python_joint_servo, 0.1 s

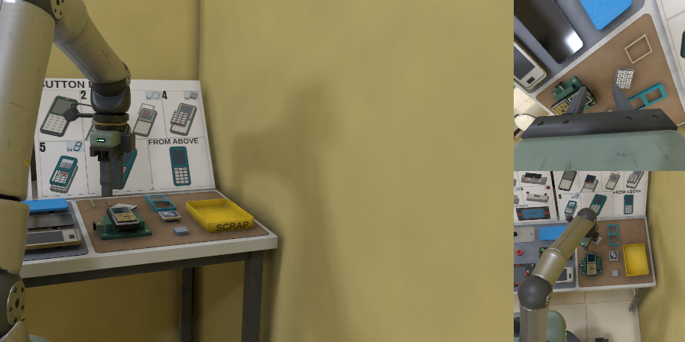R joints -67 24 -4 91 2 65 92, 276 473 67, 0 -1 -100, 50 87 -1, 48. Torso joints 327. Camera 95 -636 369, 40 89 -23, 91 -40 5
arm.servo_j([-1.168, 0.414, -0.078, 1.591, 0.030, 1.143, 1.607])
arm.gripper.move(0.048)
torso.move(0.327)

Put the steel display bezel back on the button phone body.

arm.servo_j([-1.164, 0.440, -0.057, 1.550, 0.022, 1.156, 1.365])
